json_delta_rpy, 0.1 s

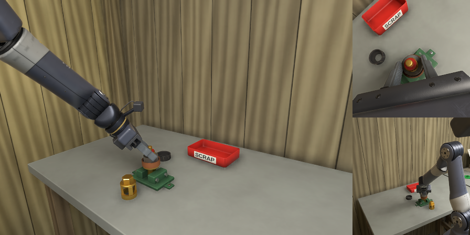R 487 -163 92, 43 -49 -76, -75 -66 1, 44. Base. Camera -58 -477 374, 89 37 -27, 37 -93 -3

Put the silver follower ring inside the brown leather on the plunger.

{"arm": {"grip": 0.35}}
